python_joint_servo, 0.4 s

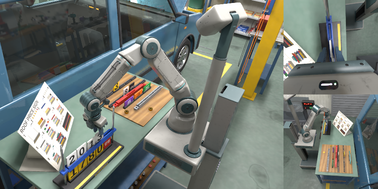R joints -33 33 29 102 -26 63 -15, 354 361 1032, 0 -24 -97, -100 1 0, 29. Torso joints 600. Base. Camera -256 1067 1905, 40 -72 -56, -84 -53 9
arm.servo_j([-0.572, 0.584, 0.512, 1.785, -0.449, 1.102, -0.257])
arm.gripper.move(0.029)
torso.move(0.600)
base.move(0.000, 0.000, 0.000)

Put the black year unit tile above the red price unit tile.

arm.servo_j([-0.440, 0.466, 0.517, 1.813, -0.411, 1.163, -0.412])
